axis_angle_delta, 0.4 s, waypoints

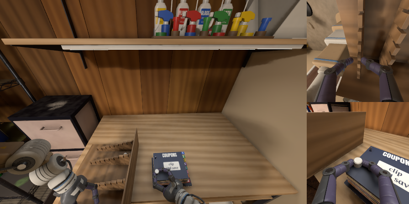R 358 -32 907, 75 55 -37, 59 -81 -1, 15, tips 0 -17 145, 0 15 146. L 235 230 933, -20 -43 -88, 98 -5 -20, 18, tips 0 15 145, 0 -19 147. Base. Head -2 32. Camera 105 -2 1502, 85 -3 -53, -3 -100 0

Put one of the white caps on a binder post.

right position: 0.0 -0.1 0.0; rotation: -0.98 -0.11 0.17 0.9; gripper: 0.1; thumb: 0.0 0.8 -0.3; index: 0.0 -1.1 -0.4
left position: 0.3 0.4 0.8; rotation: 0.22 0.83 -0.51 0.2; gripper: 2.2; thumb: 0.0 0.4 0.1; index: 0.0 0.0 0.0
base: 0.0 0.0 0.0
head: 0.1 0.1
